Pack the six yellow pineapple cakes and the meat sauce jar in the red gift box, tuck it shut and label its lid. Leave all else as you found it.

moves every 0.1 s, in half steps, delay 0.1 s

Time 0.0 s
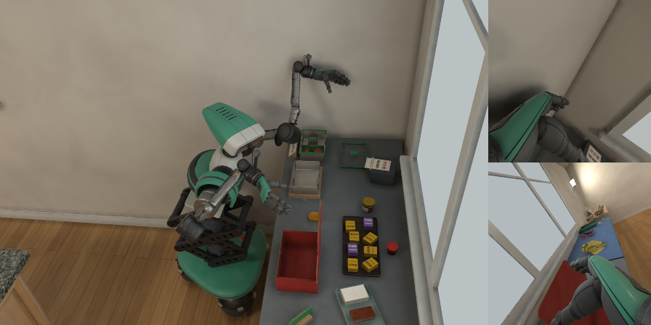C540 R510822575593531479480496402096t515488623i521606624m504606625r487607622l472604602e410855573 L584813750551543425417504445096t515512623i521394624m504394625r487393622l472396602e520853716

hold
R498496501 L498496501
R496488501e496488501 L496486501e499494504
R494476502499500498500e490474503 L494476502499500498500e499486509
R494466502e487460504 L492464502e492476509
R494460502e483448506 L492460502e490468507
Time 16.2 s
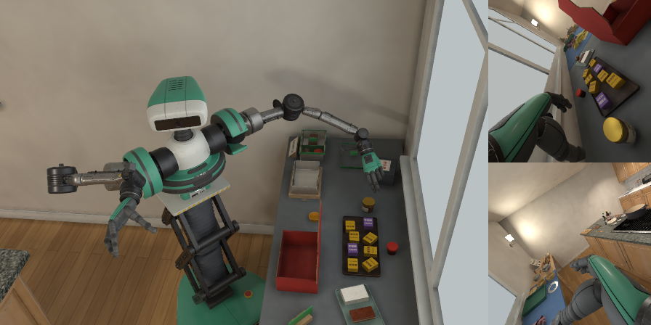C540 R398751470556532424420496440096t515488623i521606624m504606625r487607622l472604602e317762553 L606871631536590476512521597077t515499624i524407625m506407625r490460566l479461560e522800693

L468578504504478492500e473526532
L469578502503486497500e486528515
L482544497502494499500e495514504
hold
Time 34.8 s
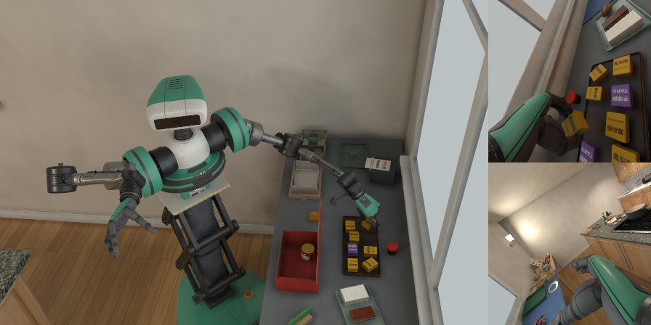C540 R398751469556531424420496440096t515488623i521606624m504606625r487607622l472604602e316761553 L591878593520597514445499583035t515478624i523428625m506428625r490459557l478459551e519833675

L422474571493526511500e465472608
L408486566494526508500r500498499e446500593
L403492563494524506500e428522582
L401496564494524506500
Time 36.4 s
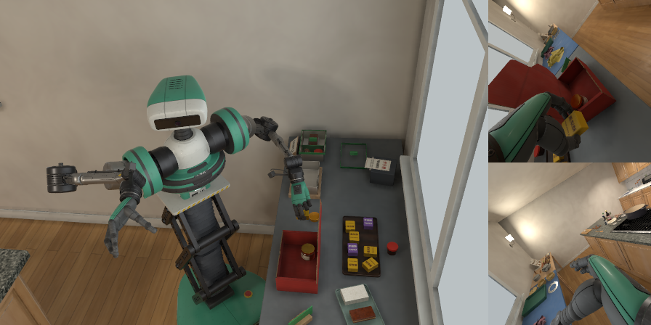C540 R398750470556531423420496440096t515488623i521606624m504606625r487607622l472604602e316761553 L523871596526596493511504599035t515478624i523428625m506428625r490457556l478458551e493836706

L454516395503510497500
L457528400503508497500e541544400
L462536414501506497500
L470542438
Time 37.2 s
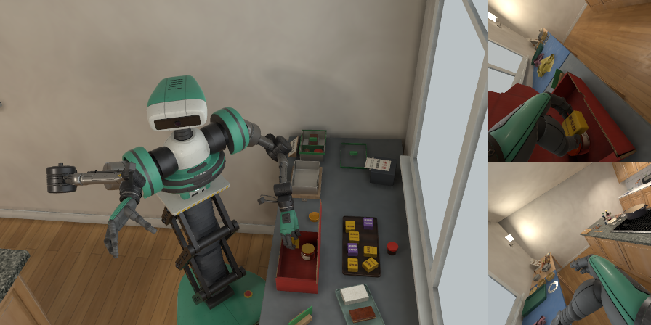C540 R398750470556531424420496440096t515488623i521606624m504606625r487607622l472604602e317761553 L511881570529596495518500598035t515478624i523428625m506428625r490457556l478458551e506847679

hold
L500520500
L500542500
L498558501
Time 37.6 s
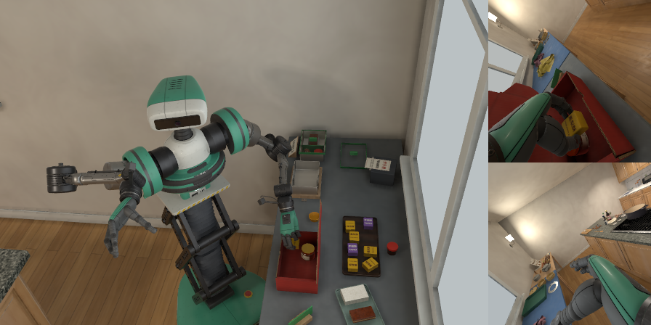C540 R398751470556531424420496440096t515488623i521606624m504606625r487607622l472604602e316761553 L511885570529596495518500598035t515478624i523428625m506428625r490457556l478458551e505847680

L499560503
L499552503
L500540500
L500532500
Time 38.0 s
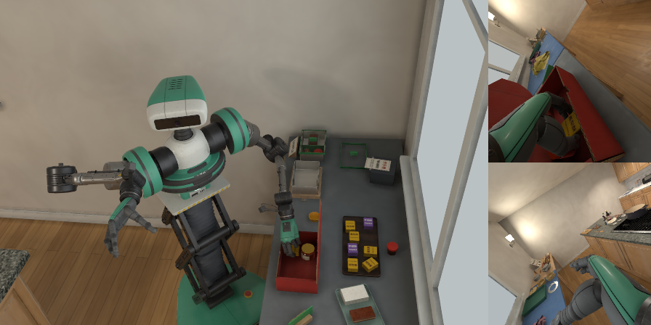C540 R398750470556531424420496440096t515488623i521606624m504606625r487607622l472604602e316761553 L511896570529596495518500598035t515478624i523428625m506428625r490457556l478458551e502849680

L500526500t501491498i500504499m500504499
L501516502t500497500i500501500m500501500
L500504500t500501500i500499500m500499500
Lt500501500i500499500m500499500
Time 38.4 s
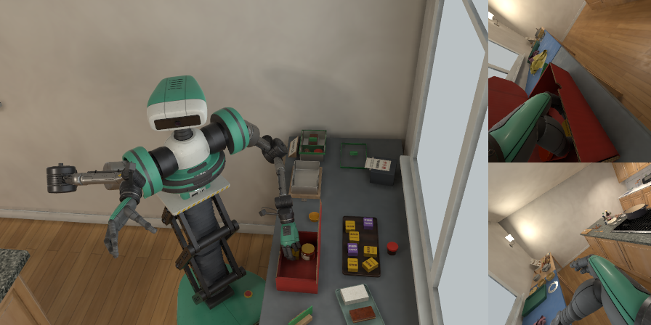C540 R398750470556531424420496440096t515488623i521606624m504606625r487607622l472604602e316761553 L511899570529596495519500598037t515479625i524427626m506427625r490457556l478458551e501850680

Lt500502500i500498500m500498500
Lt500502500i500498500m500498500
Lt500505500i500495500m500495500r500501501l500501501
Lt500504500i500496500m500496500r500501502
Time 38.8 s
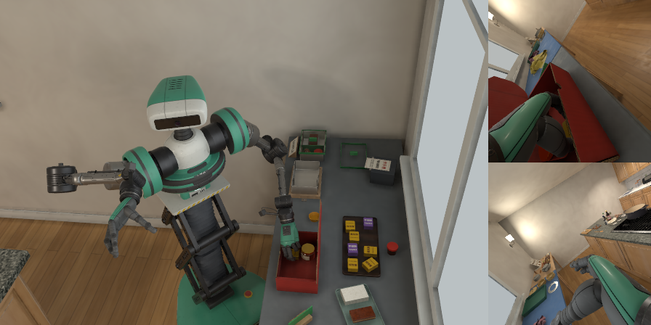C540 R398750470556531424420496440096t515488623i521606624m504606625r487607622l472604602e316761553 L511899570529596495518500598041t515481625i524425626m506425625r490457556l478458551e501850680

Lr500502506l501502505
Lr500501504l501501503
Lr500501507l501501506
Lr500501505
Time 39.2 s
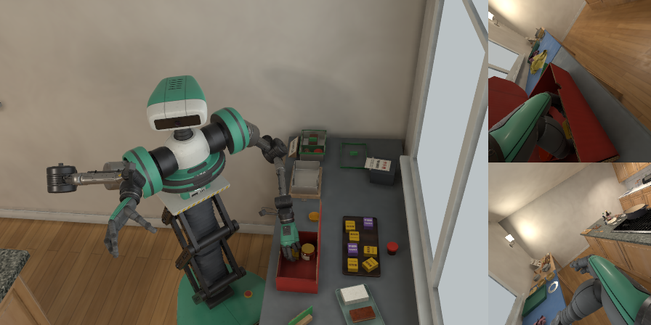C540 R398750470556531424420496440096t515488623i521606624m504606625r487607622l472604602e316761553 L511899570529596495518500598048t515485625i524422625m506421626r490459562l479460556e501850680

Lr500501503l500501504
Lr500500502
Lr500500501
hold
L500486500
L500464500
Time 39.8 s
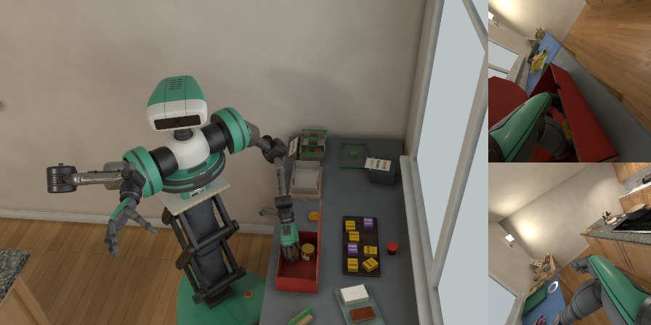C540 R398750470556531424420496440096t515488623i521606624m504606625r487607622l472604602e316761553 L511899570529596495518500598048t515485625i524422625m506421626r490460566l478461560e501850680

L501438497t500503500i500497500m500497500
L503420497499498503500
L508414498498492507500
L516416503495480512500
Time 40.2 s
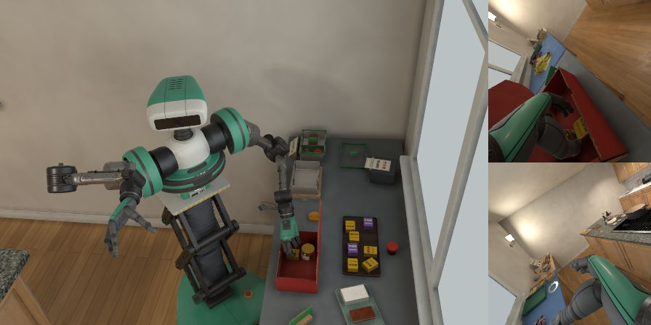C540 R398750470556531424420496440096t515488623i521606624m504606625r487607622l472604602e316761553 L511889570528596494518501598052t515487625i524420625m506419626r490460566l478461560e504848680

L523434524494470519500
L528460554490468522500e481482557
L530484585490468522500e461474588
L530498606492468521500e438472602
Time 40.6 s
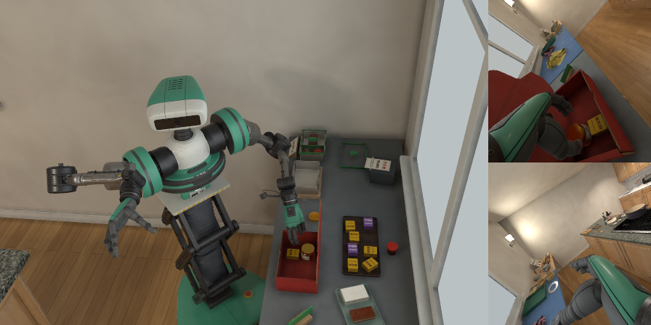C540 R398751469556531424420496440096t515488623i521606624m504606625r487607622l472604602e316761553 L515875574518598494501506600053t515487625i524419625m506419626r490460566l478461560e504845685

L529508617494468521500e419476600
L530512619495468518500e402480588
L531516614497468518500e399486571
L534514605497466518500
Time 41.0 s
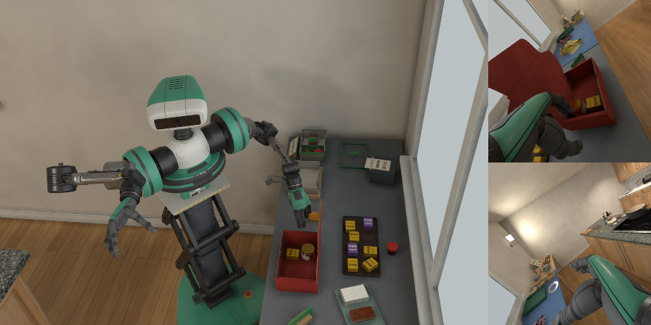C540 R398750470556531424420496440096t515488623i521606624m504606625r487607622l472604602e316761553 L521876599504599490475510596053t515488625i524419625m506419626r490460566l478461560e484839708

L537512589497464518500
L539508567499462517500
L542506545501462516500
L546504525503462516500
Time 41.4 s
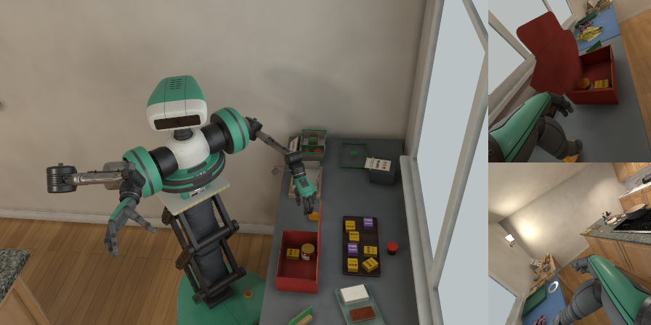C540 R398750470556531424420496440096t515488623i521606624m504606625r487607622l472604602e316761553 L528878615494599488451507587053t515488625i524419625m506419626r490460566l478461560e473839712

L552502506502462514500
L559502494502460512500
L568502484504460511500
L578504475505460509500
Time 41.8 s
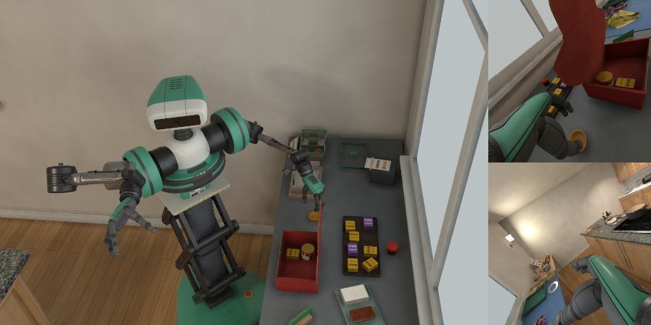C540 R398750470556531424420496440096t515488623i521606624m504606625r487607622l472604602e316761553 L539879616487598487429500570053t515488625i524419625m506419626r490460566l478461560e479844706

L588504465505460509500
L593506455504460507500
L595508444506460506500
L597508435506462504500
